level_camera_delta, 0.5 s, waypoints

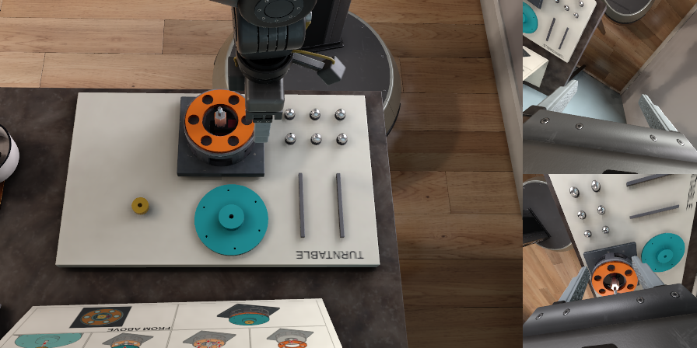R 23 693 375, -1 100 0, 3 0 -100, 76. L 382 461 305, 0 100 0, 92 0 38, 110. Camera 1564, 3 93 37, 100 -3 0

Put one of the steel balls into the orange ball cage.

R551560499499500500454 L500501499
